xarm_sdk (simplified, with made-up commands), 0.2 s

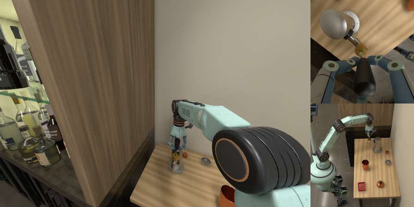R 551 66 280, 0 0 -100, -99 11 0, 19, tips 0 -15 146, 17 10 146, -16 10 146. Camera 67 207 727, 94 -3 -34, -3 -100 0
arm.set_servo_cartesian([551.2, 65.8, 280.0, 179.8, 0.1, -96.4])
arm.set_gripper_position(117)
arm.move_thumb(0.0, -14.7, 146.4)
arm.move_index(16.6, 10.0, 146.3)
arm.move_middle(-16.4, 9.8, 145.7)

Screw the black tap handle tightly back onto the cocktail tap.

arm.set_servo_cartesian([558.3, 67.5, 280.0, 179.8, 0.1, -96.4])
arm.set_gripper_position(29)
arm.move_thumb(0.0, 1.6, 138.1)
arm.move_index(-3.5, -2.3, 134.0)
arm.move_middle(3.4, -0.4, 134.7)
